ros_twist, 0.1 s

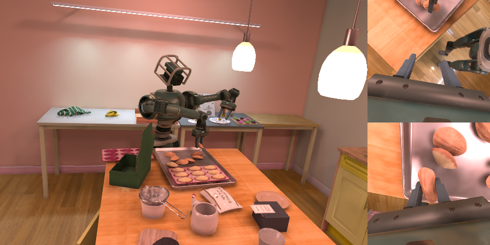R 430 -82 70, -1 0 -100, -13 -99 0, 29. L 412 190 229, 0 -55 -84, -100 0 0, 58. Base. Camera 1527 -1468 730, -64 71 -28, 72 69 8

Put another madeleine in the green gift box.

right_twist: {linear: {x: 0.040, y: -0.074, z: 0.195}, angular: {x: -0.06, y: -0.12, z: -0.18}}
right_gripper: {position: 0.029}
left_twist: {linear: {x: 0.000, y: 0.000, z: 0.000}, angular: {x: 0.00, y: 0.00, z: 0.00}}
left_gripper: {position: 0.058}
cmd_vel: {linear: {x: 0.000, y: 0.000}, angular: {z: 0.00}}
